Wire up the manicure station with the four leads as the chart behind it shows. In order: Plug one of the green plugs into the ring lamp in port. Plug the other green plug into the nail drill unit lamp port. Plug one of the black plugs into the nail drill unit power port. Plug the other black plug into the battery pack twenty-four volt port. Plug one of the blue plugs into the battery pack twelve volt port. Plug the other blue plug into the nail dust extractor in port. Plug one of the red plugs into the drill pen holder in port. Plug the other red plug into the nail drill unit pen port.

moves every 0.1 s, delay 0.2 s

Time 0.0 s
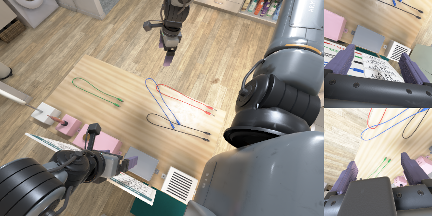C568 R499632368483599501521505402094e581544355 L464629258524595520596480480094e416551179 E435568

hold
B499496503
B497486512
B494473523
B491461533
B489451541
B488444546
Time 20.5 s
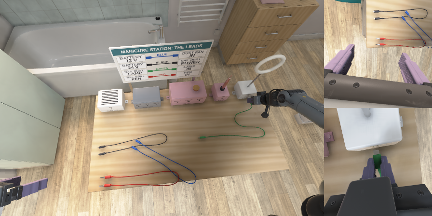C566 R637710357496591542599500511016e630597271 L396629244521595524598480496094e370567155 E481566

R500500502
R499499505
R499499507
R499500507
R499498509
R498497511
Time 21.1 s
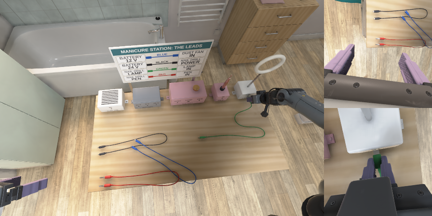C566 R637710360496591542599500511016e629598273 L396629244521595524598480496094e370567155 E481566

R497495515
R497494518
R497494517
hold
R499496508
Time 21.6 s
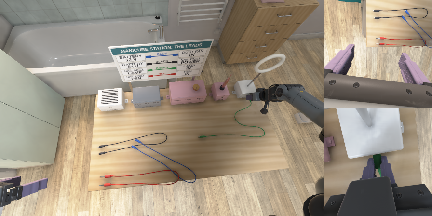C566 R636709362496592539599500511016e625599277 L396629243521595524598480496094e370567155 E481566

R499498503
R500500500
R500500498
R500500498
hold
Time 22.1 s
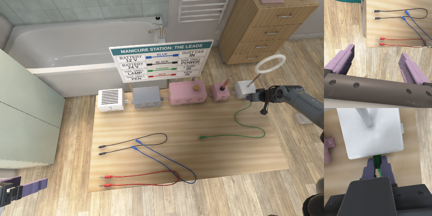C566 R636710361496591542599500510016e628599274 L396629244521595524598480496094e370567155 E481566

hold
R500500498500500500518
hold
hold
hold
hold
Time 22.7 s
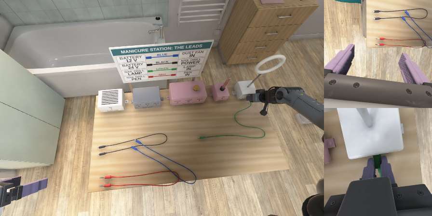C566 R636710361496590543599500510020e628599274 L396629244521595524598480496094e370567155 E481566

hold
R500494496e507490498
R500483490
R496477483500496500500
R486479477500489500500
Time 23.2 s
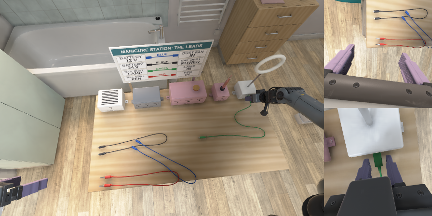C566 R636707359496591542599500510034e632594272 L396629244521595524598480496094e370567155 E481566

R472487472499482500500
R461495469499477500500
R455499468500473501500
R455501466500472501500
R455500467500472500500
